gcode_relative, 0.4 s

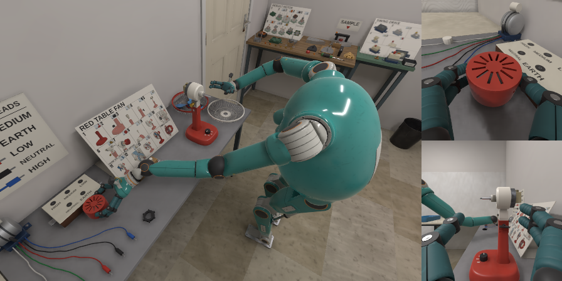R 531 -123 220, 1 92 39, 100 -3 5, 89, tips 0 -54 146, 12 52 147, -12 53 147. L 642 655 50, 38 86 -34, 91 -41 0, 74, tips 0 49 145, 12 -43 146, -12 -43 146. Base. Camera 88 746 796, 34 -61 -71, -86 -51 2

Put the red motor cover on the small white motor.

T1 G91 G1 X0.0 Y0.0 Z0.0 A0.0 B0.0 C0.0 S89.9
T2 G91 G1 X0.6 Y-0.1 Z35.1 A0.0 B0.0 C0.0 S59.9
T2 M100 (thumb) 0.0 3.8 0.9
T2 M100 (index) 0.0 -2.9 0.9
T2 M100 (middle) 0.0 -2.9 0.9
